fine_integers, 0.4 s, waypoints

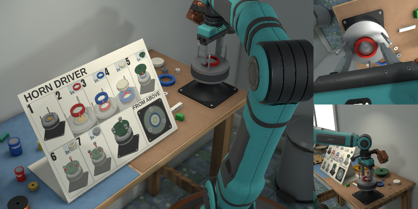R 372 -188 142, 0 0 -100, -16 99 0, 72. Base. Camera -501 712 818, 65 -50 -58, -61 -79 0
37181,-18755,14197,2545,-31307,39,7212,0,0,0

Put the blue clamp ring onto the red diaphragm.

37695,-18461,20927,2407,-31289,-1,7212,15,23,0
